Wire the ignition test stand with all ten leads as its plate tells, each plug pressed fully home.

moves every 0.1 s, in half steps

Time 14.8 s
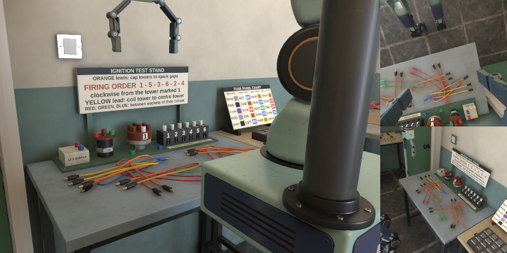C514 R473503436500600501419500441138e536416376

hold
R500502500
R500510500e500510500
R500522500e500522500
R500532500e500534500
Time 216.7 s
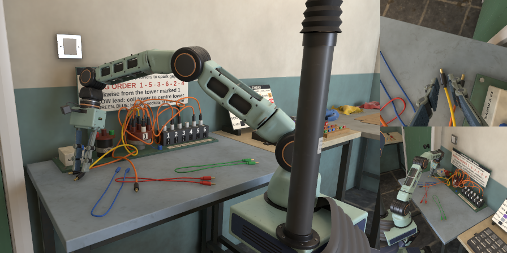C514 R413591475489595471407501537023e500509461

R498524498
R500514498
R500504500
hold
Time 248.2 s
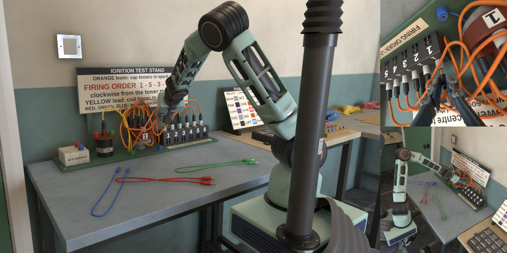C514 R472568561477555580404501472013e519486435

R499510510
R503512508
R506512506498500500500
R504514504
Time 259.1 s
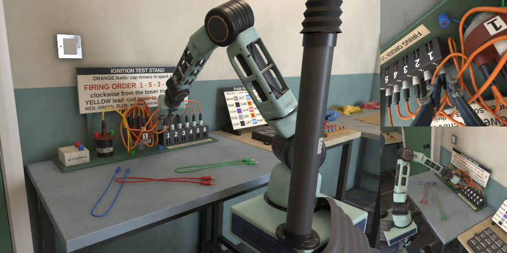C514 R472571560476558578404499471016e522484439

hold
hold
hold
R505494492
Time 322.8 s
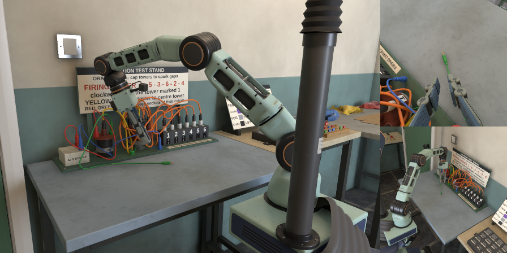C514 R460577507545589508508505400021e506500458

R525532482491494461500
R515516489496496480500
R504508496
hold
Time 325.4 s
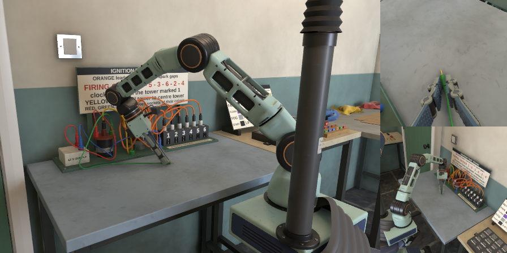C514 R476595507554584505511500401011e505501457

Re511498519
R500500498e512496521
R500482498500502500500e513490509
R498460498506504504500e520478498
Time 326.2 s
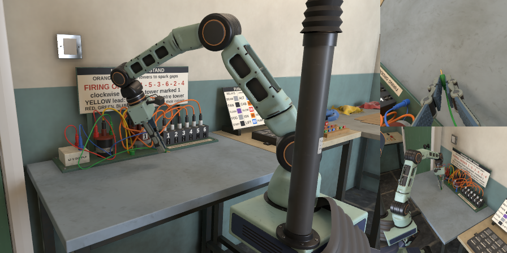C514 R472582506535591522491527404011e518488453

R477468492544530548500
R477472490540532549500
R477480490538532551500
R477486492536532555500
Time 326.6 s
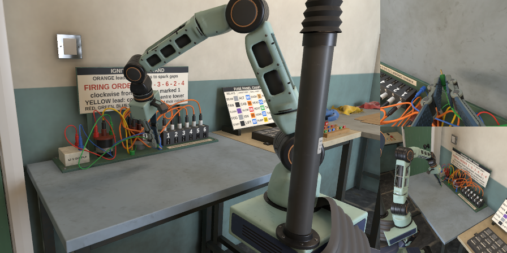C514 R467577504508589544456543421011e534478442

R477492492533532559500
R475500492529530559500
R475506492526526556500
R477508492522522554500
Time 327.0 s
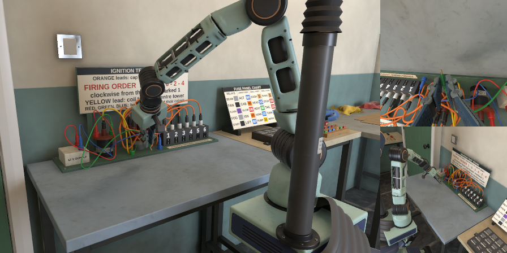C514 R462577501483576563425532442011e543474436

R479510492518520552500
R476512494516518553500
R476510498516516551500
R471512518511510541500
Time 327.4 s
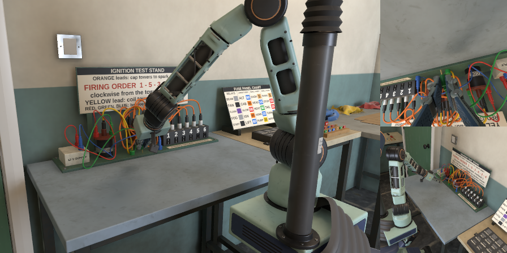C514 R457580500466559573412507454011e541475431

R465516541506506527500
R468514554503504514500e448524492
R472508552e458520497
R476502546
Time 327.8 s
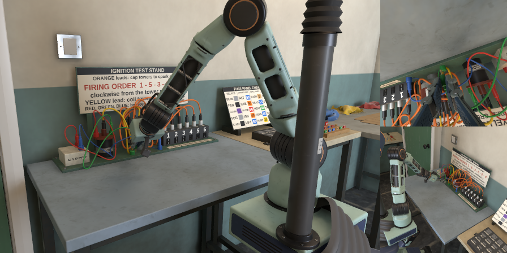C514 R451583511463555575410500456011e530480429

R481502543
R483500535
R484498529
R491498517
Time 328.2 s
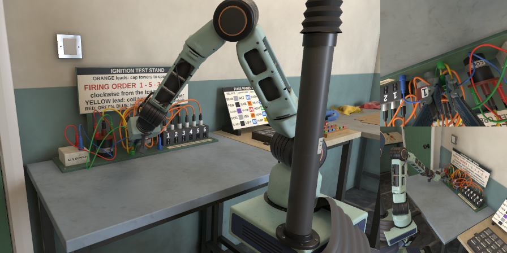C514 R447583518463555575410500456011e525482431

hold
hold
hold
R500500494
R503502490
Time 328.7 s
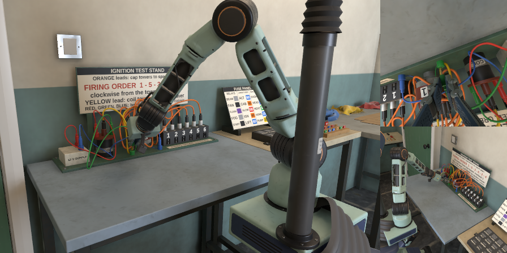C514 R447583518463555575410500456011e525482431

R503506492
R500510498
R498510504
R495506508
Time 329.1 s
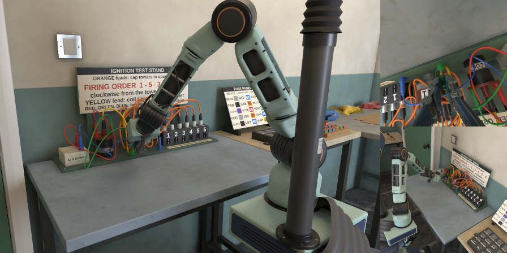C514 R447585517463555575410500456011e524483430

R495502512
R493502515
R493500515
R493500511
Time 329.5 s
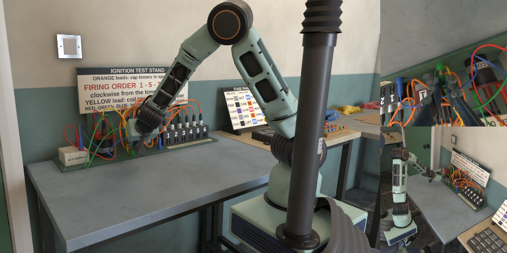C514 R446585520463555575410500456011e522484431

hold
R500500500
R502504498
R502508498
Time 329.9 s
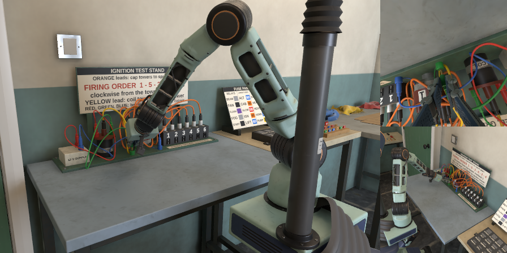C514 R445585521463555575410500456011e522484432

R502508496
R502504494
R498504496
R494506500
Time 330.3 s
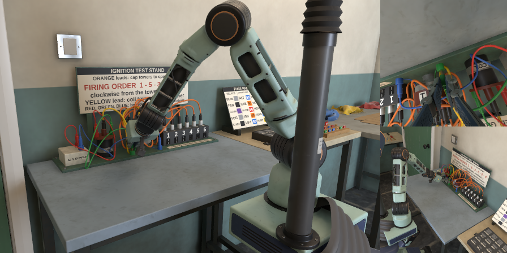C514 R446586520463554576410500456011e521485431

R494506504496498498500
R497504508
R502504506
R506506502
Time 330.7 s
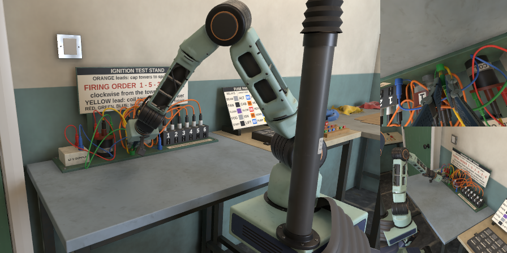C514 R446586521463556574411500455011e521485432

R504508498
R500510496
hold
hold
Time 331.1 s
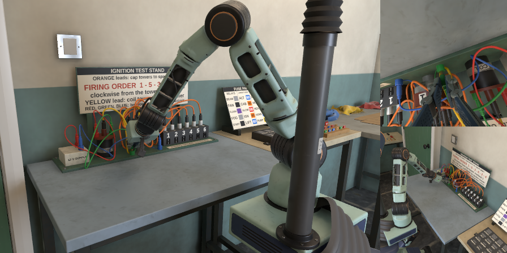C514 R446587521463555575410500455011e521485432

hold
R500508498
R500512498496500498500
R500516500
R500518500494500498500
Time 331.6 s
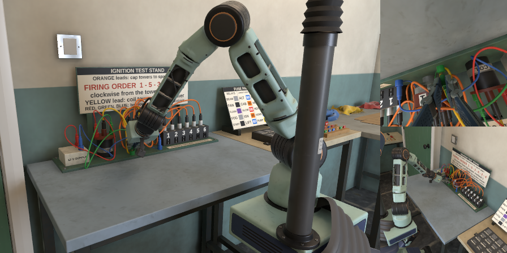C514 R446587521463555575410500456011e520485432

R498522500
R498526498
R498530498
R498534498e484512497
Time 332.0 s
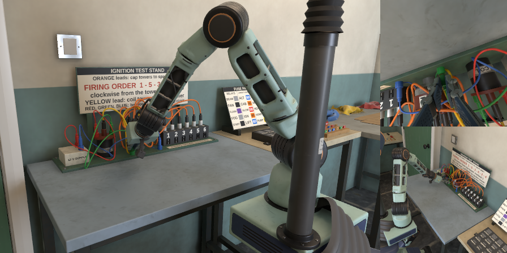C514 R446589521463555575410500456011e519486432

R498532498e484512497
R498536498e484512501
R498540498e484512503
R498504502498500498500
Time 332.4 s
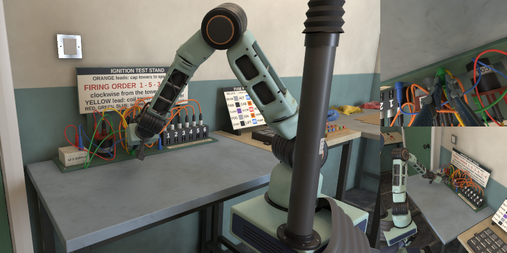C514 R446589521463553576410500456010e518487431

hold
hold
hold
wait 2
R498500502
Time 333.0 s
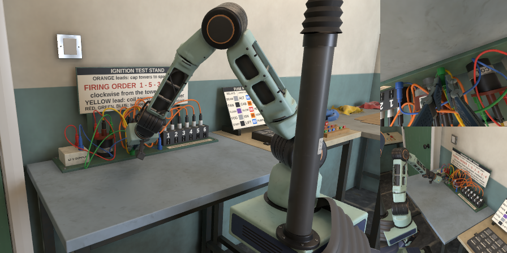C514 R446589521463554575410500456011e519486431

R498496502
hold
hold
R498496502502500502510
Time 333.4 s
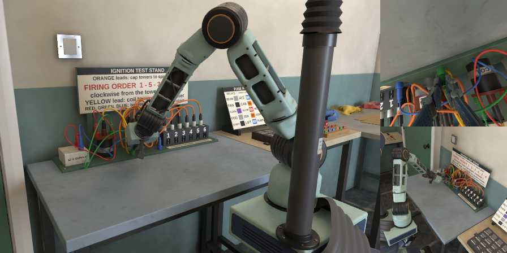C514 R446589521464555575410500456011e519486431

R498496502502500502507
hold
hold
R500498498
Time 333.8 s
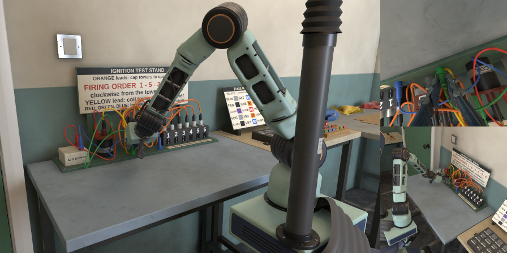C514 R445588521463554575410500456018e519486431

R507486485
R517472467
R526460450
R533456436
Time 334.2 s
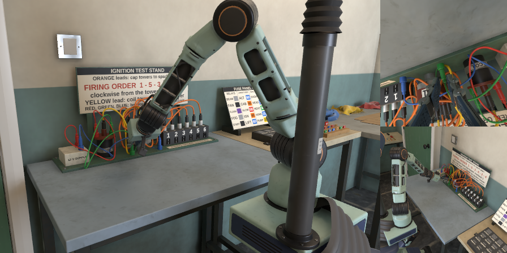C514 R448583515463554575410500456018e527481430

R538452423
R543452415498500498500
R541458419
R538462425
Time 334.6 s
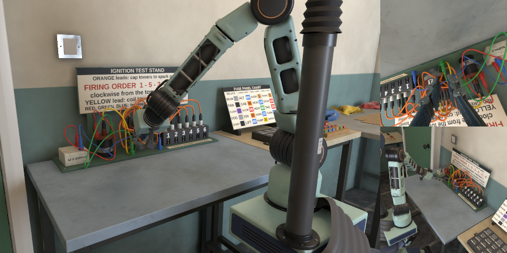C514 R457572497462555575411500455018e546474431

R528472444
R519480461
R507492483
R502498494
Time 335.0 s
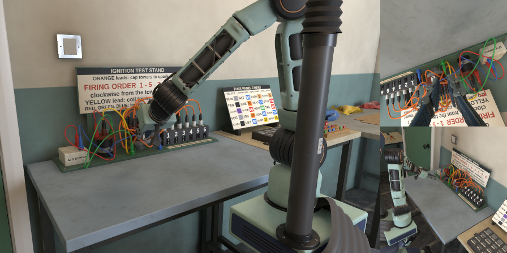C514 R461568489463555575410500456018e554472433

hold
hold
hold
hold
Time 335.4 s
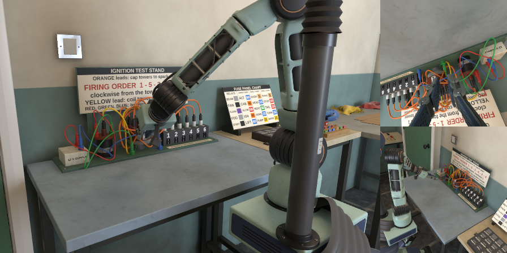C514 R461568488463555575410500456018e554472433

hold
hold
hold
hold
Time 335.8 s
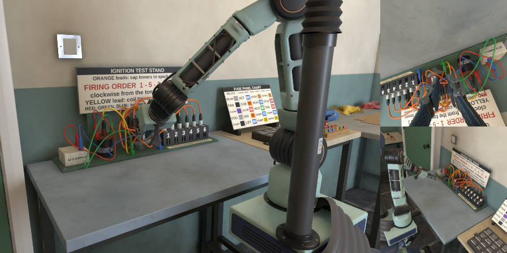C514 R461568489463555575410500456018e554472433

done
